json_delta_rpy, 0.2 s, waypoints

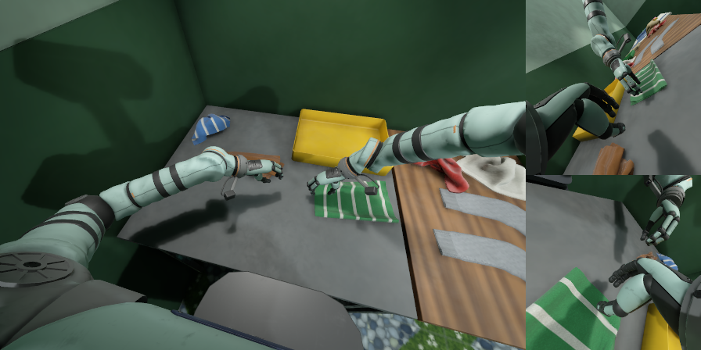R 479 -76 828, 0 -3 -100, -12 99 -3, 39, tips 13 14 104, 17 65 105, 4 66 105. L 457 84 882, 21 -37 -91, -46 78 -42, 22, tips 9 -23 104, 18 -61 105, 3 -53 105. Base. Head 14 49. Camera 122 20 1381, 56 16 -81, 25 -97 -3

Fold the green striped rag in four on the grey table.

{"right": {"position": {"x": 0.1, "y": 0.3, "z": -4.5}, "thumb": {"thumb_x": 0.1, "thumb_y": -0.2, "thumb_z": 0.0}, "index": {"index_x": 0.0, "index_y": 0.1, "index_z": 0.0}, "middle": {"middle_x": 0.0, "middle_y": 0.1, "middle_z": 0.0}}, "left": {"position": {"x": 0.1, "y": 0.2, "z": -0.1}, "thumb": {"thumb_x": -0.1, "thumb_y": 0.2, "thumb_z": 0.0}, "index": {"index_x": 0.0, "index_y": 0.3, "index_z": -0.1}, "middle": {"middle_x": 0.0, "middle_y": 0.8, "middle_z": -0.5}}, "base": {"forward": 0.2, "left": 0.0, "turn_left": 0.0}, "head": {"pan": -0.1, "tilt": 0.0}}
